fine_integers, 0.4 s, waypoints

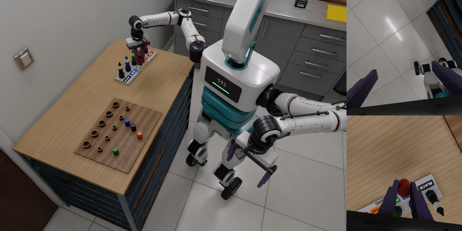R 187 -580 150, 0 1 -100, 96 -28 0, 26. L 388 327 309, 0 0 -100, 0 -100 0, 128. Base. Camera 865 448 1129, -43 -46 -78, -74 67 1
18687,-58010,15019,-25120,-18797,-51,2555,38776,32658,30855,31414,-1,-1,12800,0,0,0

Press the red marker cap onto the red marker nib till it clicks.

8621,-68864,17069,-25167,-18795,31,1418,38779,32674,30833,31418,0,2,12800,-1,-1,-2
